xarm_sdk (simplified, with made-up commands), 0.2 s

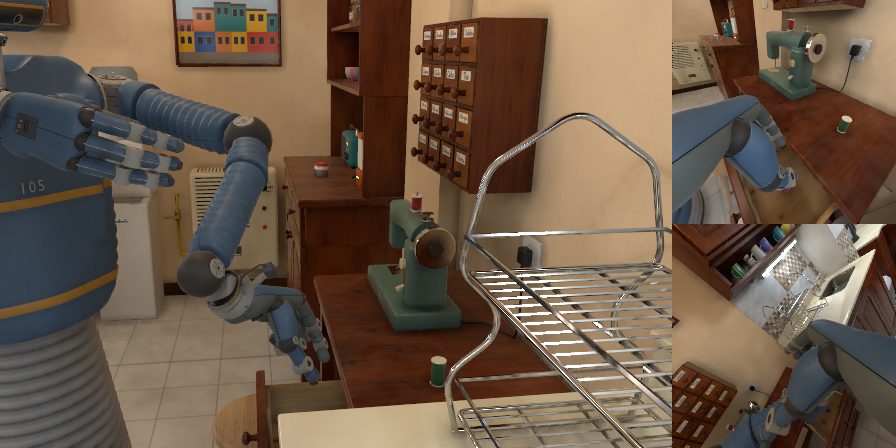R 564 2 1285, 24 93 -27, 95 -27 -11, 154, tips 26 -17 196, 37 167 199, 7 168 200, -22 168 194. L 763 210 834, 49 21 -85, 42 -91 1, 35, tips 27 -33 198, 27 -118 200, 11 -70 120, -18 -64 106. Camera 1450 -635 1431, -58 77 -27, 80 60 1
right.set_servo_cartesian([564.0, 2.2, 1284.8, -157.3, -73.0, 52.1])
right.set_gripper_position(850)
right.move_thumb(26.4, -17.3, 196.4)
right.move_index(37.1, 167.0, 198.5)
right.move_middle(7.0, 167.8, 199.6)
right.move_ring(-22.0, 168.4, 193.7)
left.set_servo_cartesian([763.3, 210.3, 833.7, 179.1, -32.1, 25.0])
left.set_gripper_position(193)
left.move_thumb(26.6, -32.9, 198.4)
left.move_index(27.1, -117.5, 200.0)
left.move_middle(10.8, -69.7, 119.5)
left.move_ring(-18.4, -64.5, 106.2)

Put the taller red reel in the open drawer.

right.set_servo_cartesian([564.0, 2.2, 1285.0, -157.8, -72.9, 52.5])
right.move_thumb(26.3, -17.3, 196.4)
left.set_servo_cartesian([732.6, 201.5, 877.5, 180.1, -40.6, 24.9])
left.set_gripper_position(200)
left.move_thumb(26.7, -32.2, 198.6)
left.move_index(26.9, -118.0, 200.0)
left.move_middle(10.7, -69.6, 119.6)
left.move_ring(-18.4, -64.3, 106.1)
